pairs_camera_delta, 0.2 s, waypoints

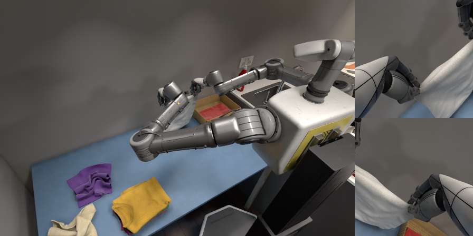R 111 -155 1360, -14 66 73, -55 -67 50, 0, tips 18 47 133, 25 62 136, 6 60 134, -11 56 131. L -73 -88 1268, -11 66 75, 37 72 -58, 0, tips 18 -47 132, 25 -61 135, 7 -62 135, -12 -56 131. Base. Camera 1081, 5 -75 -66

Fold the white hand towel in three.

R: position x=+15 y=+36 z=-4 rotation rx=-0.2 ry=+0.2 rz=-0.3 thumb thumb_x=+2 thumb_y=+20 thumb_z=-9 index index_x=-2 index_y=-15 index_z=-7 middle middle_x=+0 middle_y=-7 middle_z=-3 ring ring_x=+0 ring_y=+0 ring_z=+0 | L: position x=+15 y=+36 z=-4 rotation rx=-0.3 ry=+0.1 rz=-0.1 thumb thumb_x=+2 thumb_y=-21 thumb_z=-10 index index_x=-2 index_y=+14 index_z=-5 middle middle_x=-1 middle_y=+9 middle_z=-4 ring ring_x=+0 ring_y=+0 ring_z=+0 | base forward=+0 left=+0 turn_left=+0.0
